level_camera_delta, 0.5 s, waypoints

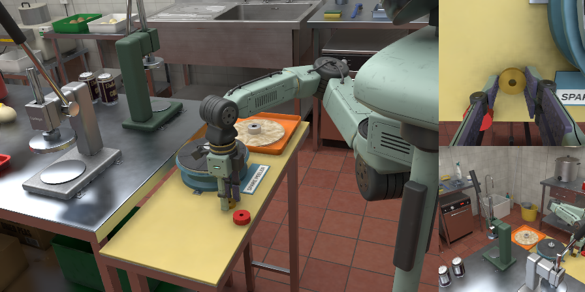R -40 648 905, 0 100 0, 41 0 91, 35. Camera 670, -5 48 88, 100 10 0

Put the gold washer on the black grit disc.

R493392530500500500487
